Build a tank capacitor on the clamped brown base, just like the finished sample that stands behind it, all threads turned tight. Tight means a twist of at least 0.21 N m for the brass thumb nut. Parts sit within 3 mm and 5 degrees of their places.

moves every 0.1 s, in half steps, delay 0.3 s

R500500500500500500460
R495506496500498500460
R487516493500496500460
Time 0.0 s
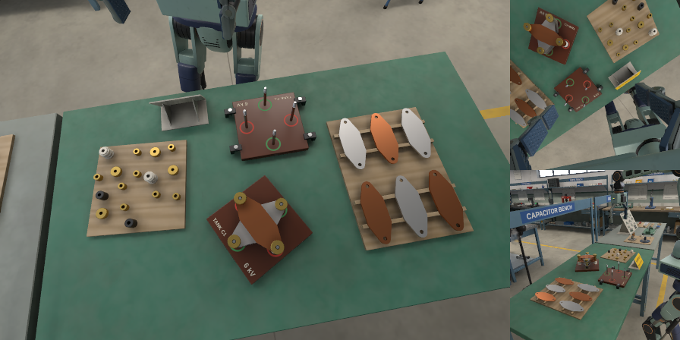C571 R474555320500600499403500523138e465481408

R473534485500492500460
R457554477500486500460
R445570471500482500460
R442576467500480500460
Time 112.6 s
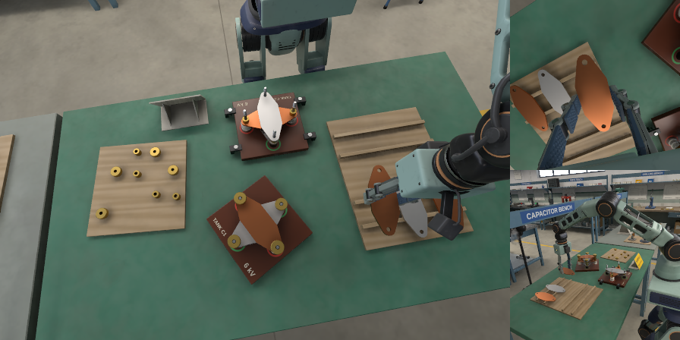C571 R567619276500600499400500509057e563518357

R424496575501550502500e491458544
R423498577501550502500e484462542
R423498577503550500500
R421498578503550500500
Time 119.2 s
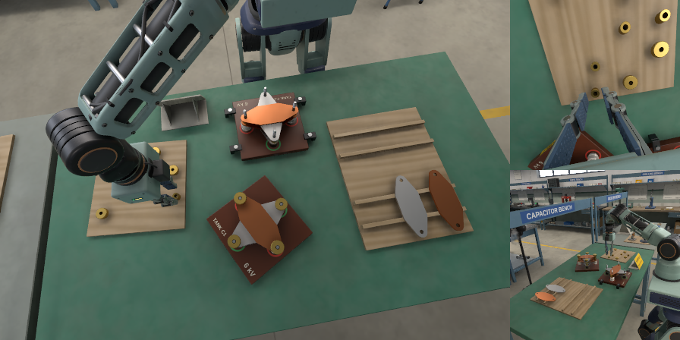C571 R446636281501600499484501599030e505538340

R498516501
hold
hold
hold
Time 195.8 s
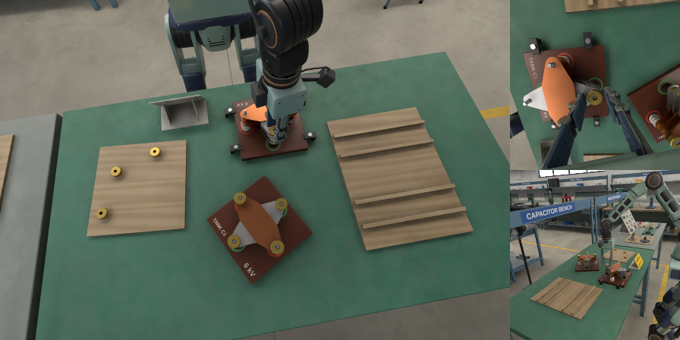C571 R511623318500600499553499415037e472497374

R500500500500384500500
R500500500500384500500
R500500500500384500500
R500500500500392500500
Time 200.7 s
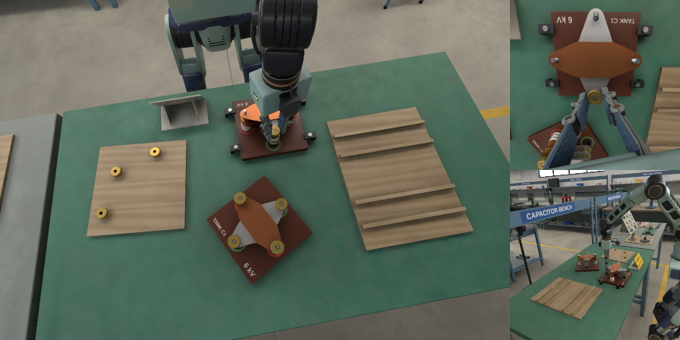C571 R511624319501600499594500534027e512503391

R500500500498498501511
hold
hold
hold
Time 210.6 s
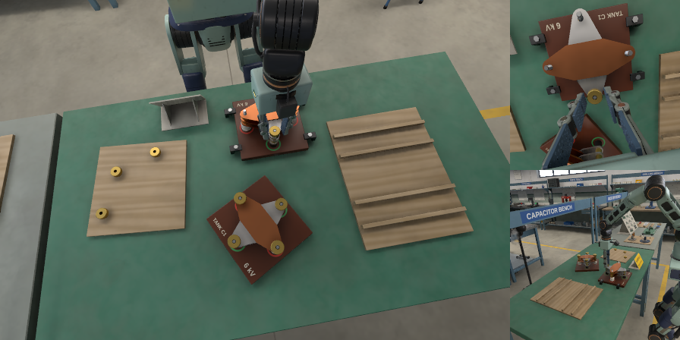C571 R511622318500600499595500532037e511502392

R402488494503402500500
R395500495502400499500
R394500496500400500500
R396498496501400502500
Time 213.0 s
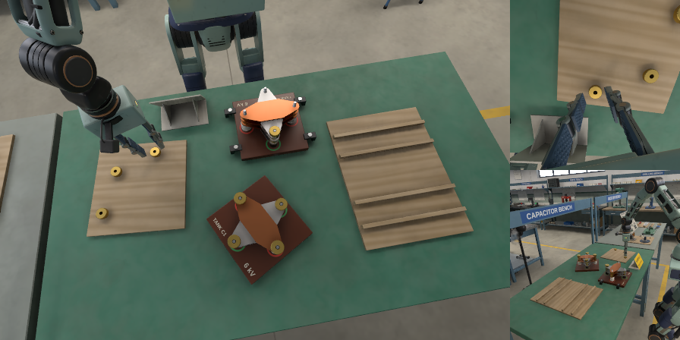C571 R428635313500600500411500454040e450501370

R499526498
hold
R500504500
hold
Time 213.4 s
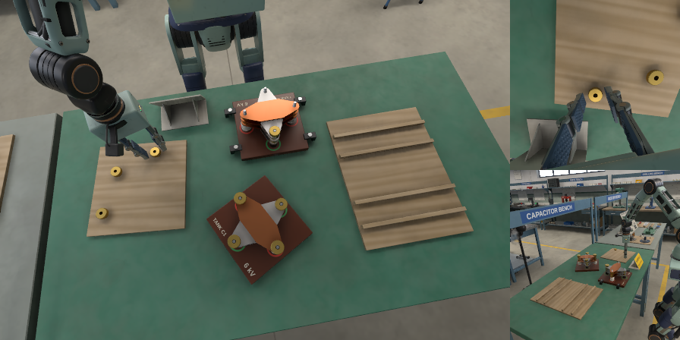C571 R428639313500600500411500454040e449504368

hold
R500500500500500500460
hold
hold
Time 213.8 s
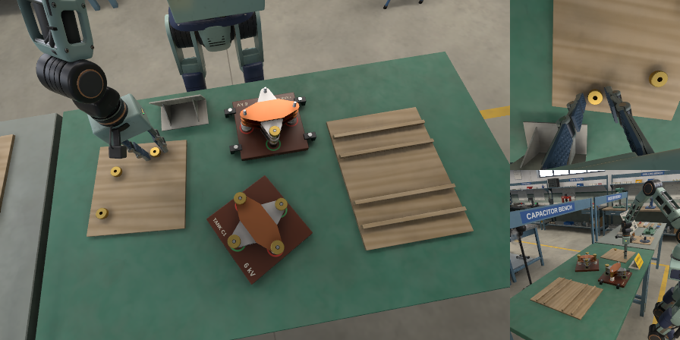C571 R428641313500600500411500454040e449505366

hold
hold
hold
R500496500
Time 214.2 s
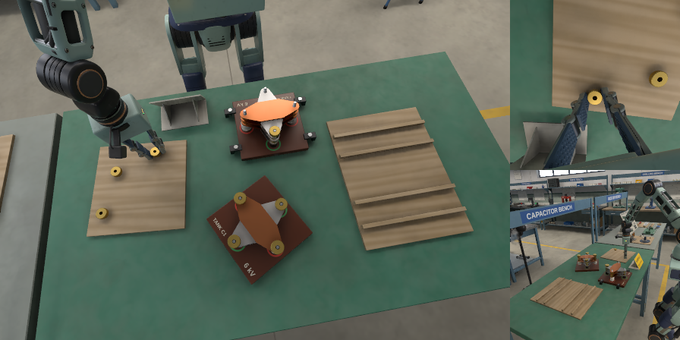C571 R428641313500600500411500454027e449505367

R500484500
R500468500500498500500
R500440500500492500500
R503418500500478500500
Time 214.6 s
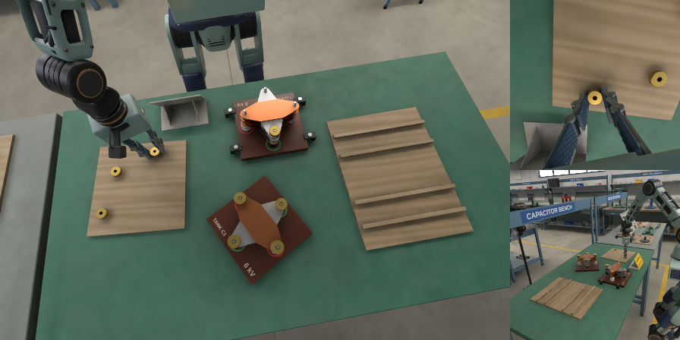C571 R428640313500600499411500454027e449504367

R511406504500448500500
R520410510502418499500
R541432521502406499500
R566458533502404499500
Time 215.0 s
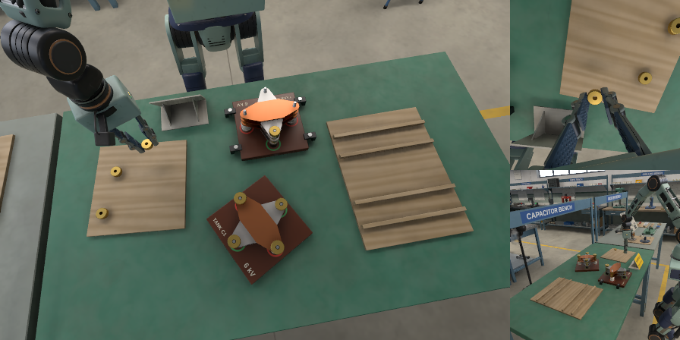C571 R429626313500600499418499442027e450498374

R582482538503402500500
R586496540502402499500
R587500542502402499500
R588500543500402500500
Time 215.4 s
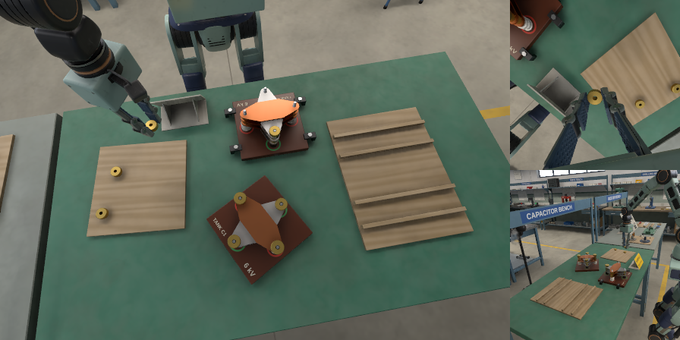C571 R442613320500600500485500401027e452489388

R588500543500404500500
R587500542500404497500
R588498543502402499500
R587500542502404499500
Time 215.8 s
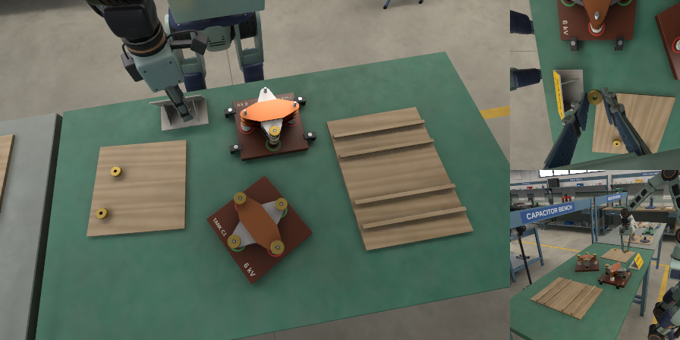C571 R462613329499600500556500417027e456485395

R589500540500404497500
R587500542500404497500
R587500544502402499500
R587500542500404500500
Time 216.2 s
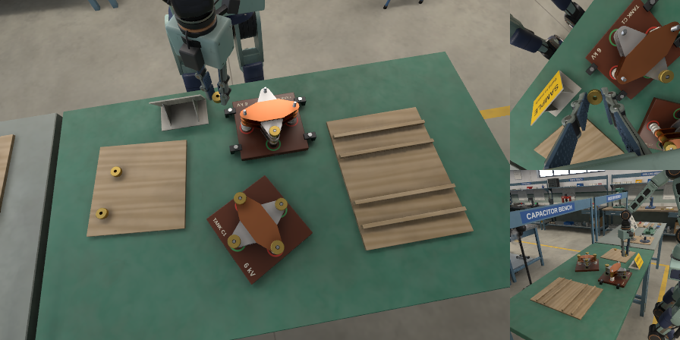C571 R481613339499600499598501478027e459483399

R578506536500414497500
R564514531500426497500e487512473
R540518520502454499500e476516463
R519520508502482499500e483514468
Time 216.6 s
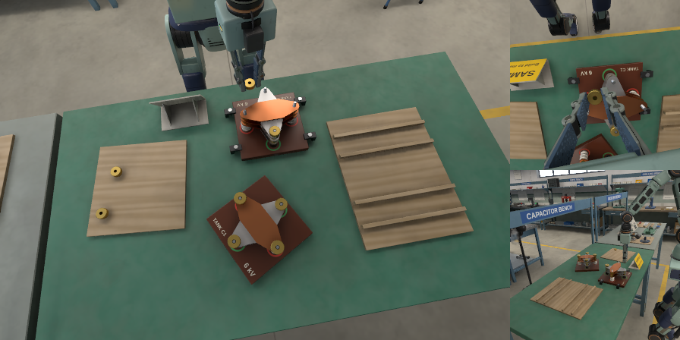C571 R498613347499600499591501541027e462483400

R508514504500496497500e491508482
hold
hold
hold
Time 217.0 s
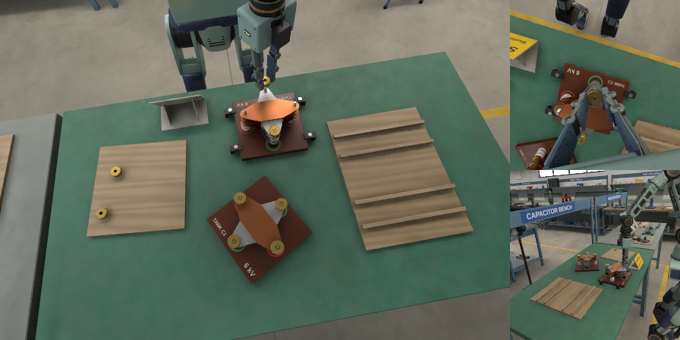C571 R505617351500600500576500565027e459486394

hold
hold
R499500498
hold
R499498498
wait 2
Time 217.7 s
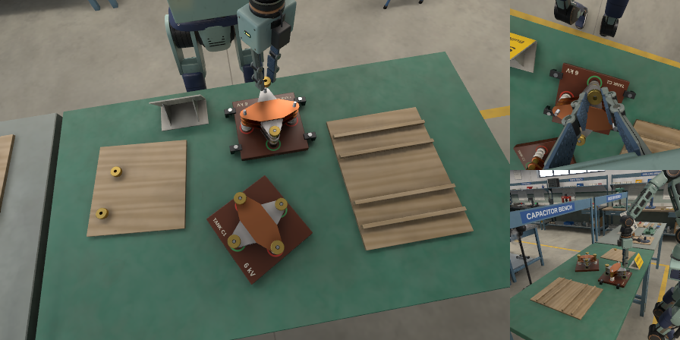C571 R505617351501600499576500565027e459486393

hold
R500508500
R500516500
R500520500e492510476
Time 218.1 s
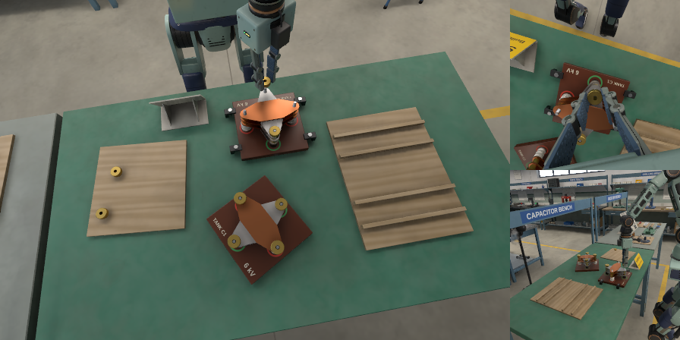C571 R505617350500600499576500565027e458486393

R500518500e489512476
R500516500e491510482
R500512500e493508485
R500506500e496504491
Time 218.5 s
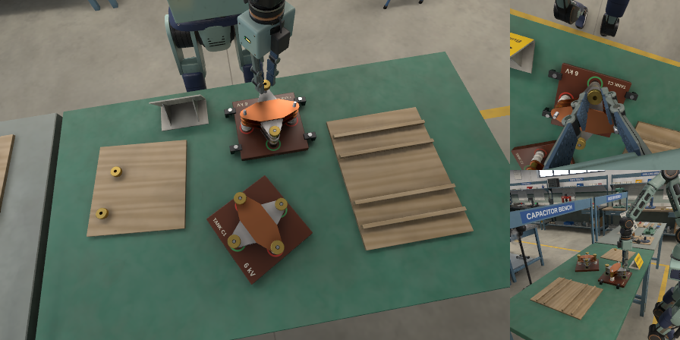C571 R505621350500600499576500565027e458487390

hold
hold
R500502500500550500500
R500502500500598500500
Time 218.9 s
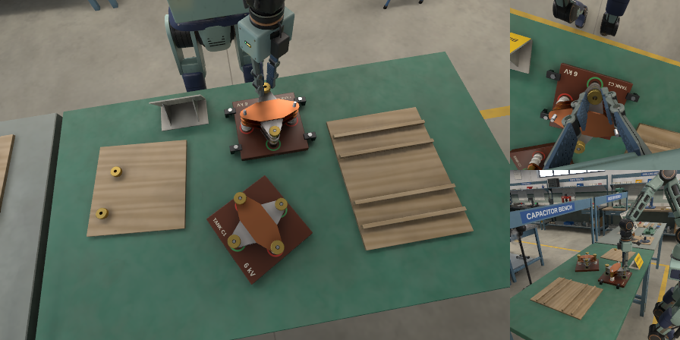C571 R505623350501600499576500565027e456489387

R500502500500614500500
R500502500500618500500
R500502500500616500500
R500502500500616500500
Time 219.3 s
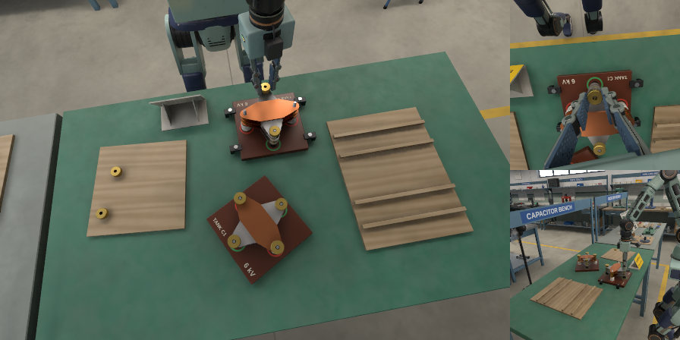C571 R505623350501600499599500512027e461487390

R500502500500616500500
R500502500502616499500
R500502500502616499500
R502502499500618500500
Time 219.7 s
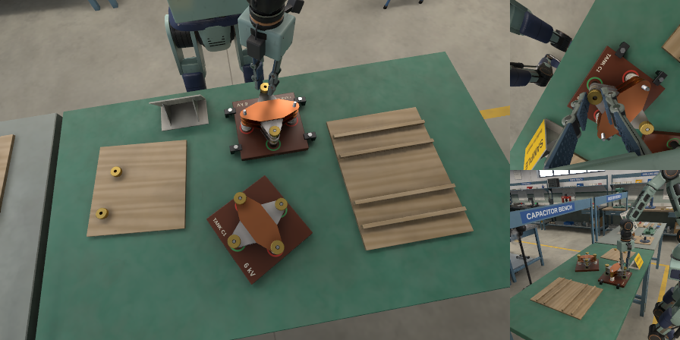C571 R505623350500600499579499439027e466486392

R502502499500618500500
R502502499500614500500
R502504499500616500500
R500504497500616500500
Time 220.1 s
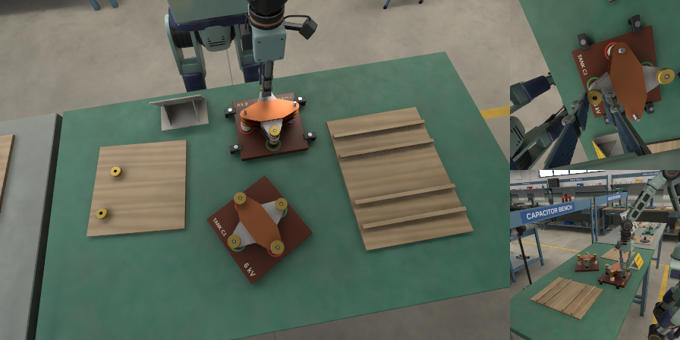C571 R505623350500600499491499400026e472485395

R500504497500616500500
R500504497500616500500
R500504497500614500500
R500504497500618500500
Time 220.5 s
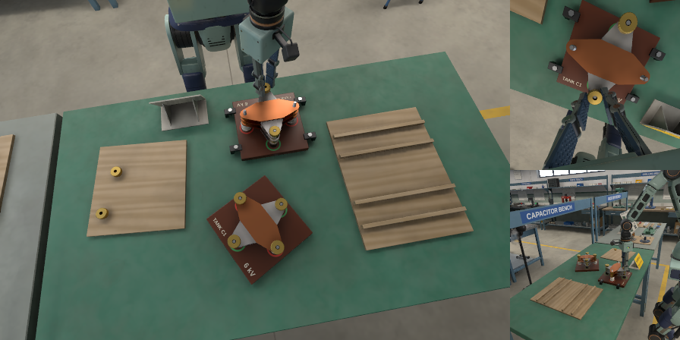C571 R506623351500600499417500444026e476485398

R499504498499618498500
R500504500499616498500
R502504499500616500500
R502504499500616500500
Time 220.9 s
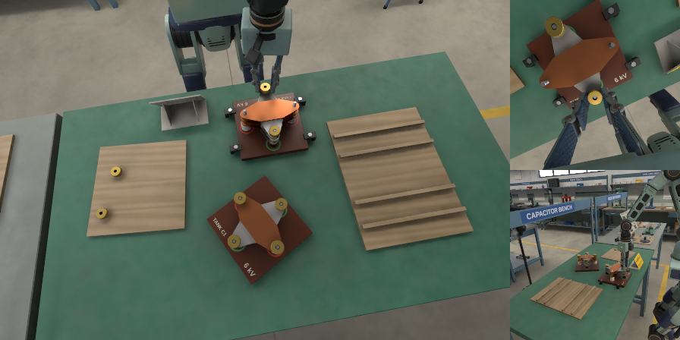C571 R506623351500600499404501528026e480485400

R500504500500616500500
R500504500500618500500
R500504500500618500500
R500504500500616500500
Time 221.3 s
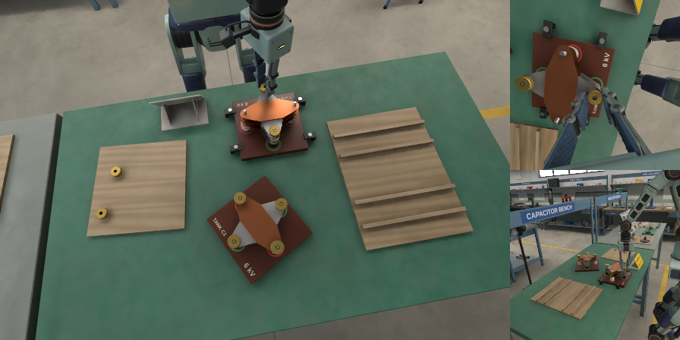C571 R506623351500600499451501587026e483485401

R502504499498614501500
R502504499498616501500
R502504499500616500500
R502504499500608500500e536510518
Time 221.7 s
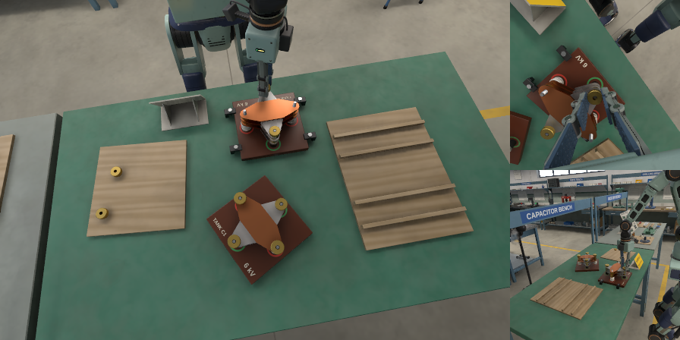C571 R506623351500600500537500593026e487485403

R502504499498568501500
hold
hold
R502504499500500500500
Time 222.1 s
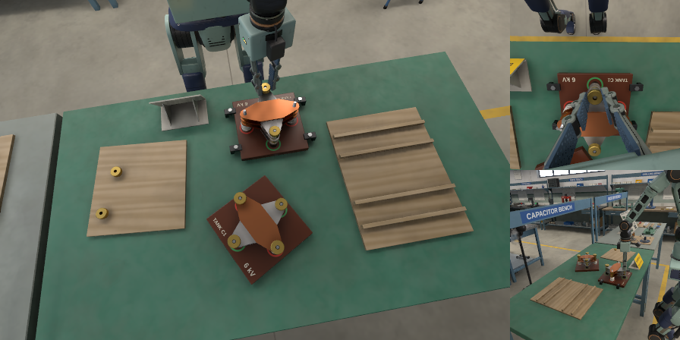C571 R506623351500600499594500534026e494487407

hold
R502504499500498500511
hold
hold
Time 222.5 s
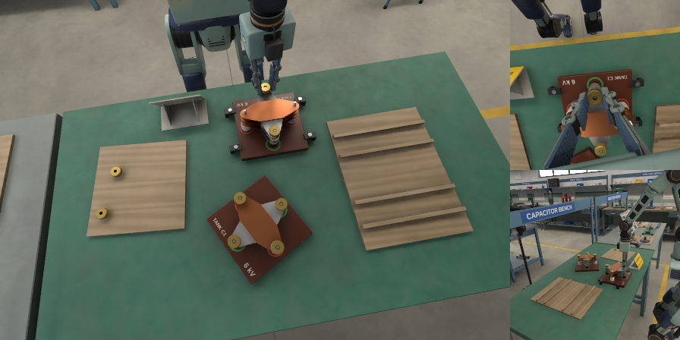C571 R506623351500600500595500532026e494487407

hold
R498500501500492500500e505500504
R500500500500450500500e504498502
R500500500500406500500
